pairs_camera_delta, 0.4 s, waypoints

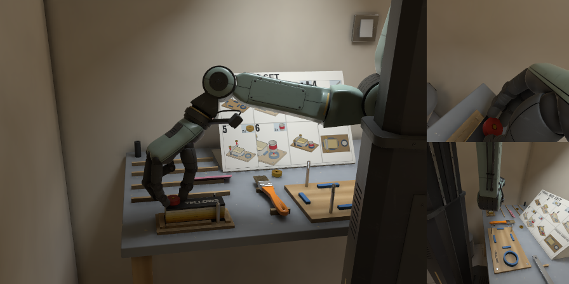R -88 116 867, 1 95 30, -91 14 -39, 22, tips 19 35 148, 31 77 150, 8 75 150, -13 50 68. Base. Camera 472, 1 -94 -33

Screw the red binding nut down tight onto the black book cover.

position x=+0 y=+1 z=+0 rotation rx=+0.1 ry=+24.2 rz=+9.1 grip=-15 thumb thumb_x=+2 thumb_y=+10 thumb_z=-2 index index_x=-1 index_y=-4 index_z=-1 middle middle_x=+0 middle_y=-5 middle_z=-2 ring ring_x=+0 ring_y=+0 ring_z=+0 | base forward=+0 left=+0 turn_left=+0.0
